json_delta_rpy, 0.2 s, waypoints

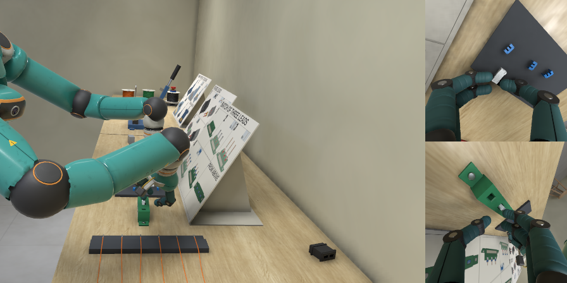R 498 -8 49, -10 64 -76, -77 43 47, 17, tips 0 -17 146, 12 19 146, -12 16 146. L 506 213 7, 0 0 -100, -82 -57 0, 11, tips 0 14 129, 12 -13 130, -12 -14 131. Base. Camera 421 -1019 435, 21 95 -22, 98 -19 9

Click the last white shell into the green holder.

{"right": {"position": {"x": -0.9, "y": -1.1, "z": -8.2}, "rotation": {"roll": -0.5, "pitch": -1.1, "yaw": 0.9}, "grip": 0.11, "thumb": {"thumb_x": 0.0, "thumb_y": 0.6, "thumb_z": -0.4}, "index": {"index_x": 0.0, "index_y": -7.4, "index_z": 0.5}, "middle": {"middle_x": 0.0, "middle_y": 0.4, "middle_z": 0.1}}, "left": {"position": {"x": 0.7, "y": 0.6, "z": -0.8}, "rotation": {"roll": 0.1, "pitch": 0.1, "yaw": 0.0}, "grip": 0.03, "thumb": {"thumb_x": 0.0, "thumb_y": -4.0, "thumb_z": 1.1}, "index": {"index_x": 0.0, "index_y": 3.5, "index_z": 1.0}, "middle": {"middle_x": 0.0, "middle_y": 4.5, "middle_z": 0.0}}, "base": {"forward": 0.0, "left": 0.1, "turn_left": 0.0}}
